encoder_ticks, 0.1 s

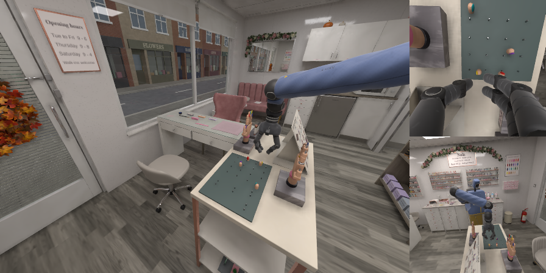R joints 121 14 -128 81 -66 34 80, 890 -72 968, 0 0 -100, 27 96 0, 20, tips 0 -22 177, 15 21 178, -15 20 178. Torso joints 568. Camera 143 29 1412, 83 30 -47, 34 -94 0
3426,2209,597,2975,1300,2432,2963,20,0,-22,177,15,21,178,-15,20,178,568

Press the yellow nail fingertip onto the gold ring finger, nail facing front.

3391,2222,615,2984,1303,2388,2971,20,0,-22,177,15,21,178,-15,21,178,568
